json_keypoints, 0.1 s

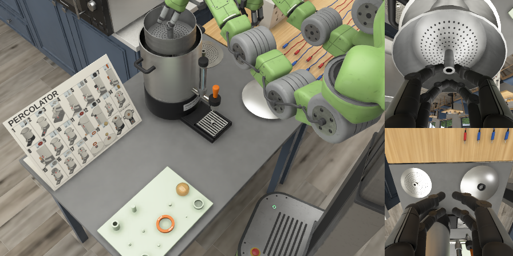R 494 -370 270, 0 0 -100, -97 26 0, 12, tips 19 -14 146, 18 14 147, -18 14 147, -18 -14 146. L 693 -103 399, 40 11 -91, -27 96 0, 15, tips 18 15 146, 18 -16 146, -18 -4 147, -18 6 146. Base. Camera 137 813 1256, 26 -53 -81, -89 -45 1
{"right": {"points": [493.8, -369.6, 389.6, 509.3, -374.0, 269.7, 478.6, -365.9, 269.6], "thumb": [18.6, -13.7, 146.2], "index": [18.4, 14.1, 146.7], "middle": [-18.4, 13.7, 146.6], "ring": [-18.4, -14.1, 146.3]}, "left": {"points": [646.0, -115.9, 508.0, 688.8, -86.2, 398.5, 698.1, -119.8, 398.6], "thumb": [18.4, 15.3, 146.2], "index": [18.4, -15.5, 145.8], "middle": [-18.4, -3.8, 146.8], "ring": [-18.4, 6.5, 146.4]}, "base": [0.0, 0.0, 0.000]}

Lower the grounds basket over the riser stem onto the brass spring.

{"right": {"points": [493.6, -369.8, 389.6, 509.1, -374.3, 269.6, 478.4, -366.2, 269.5], "middle": [-18.4, 13.5, 146.6]}, "left": {"points": [645.7, -115.8, 508.9, 690.4, -93.2, 399.4, 695.7, -112.5, 399.5], "thumb": [18.3, 1.0, 140.3], "index": [18.4, 4.6, 136.8], "middle": [-18.4, 18.4, 134.4], "ring": [-18.4, -13.9, 135.2]}, "base": [0.1, 0.0, 0.000]}
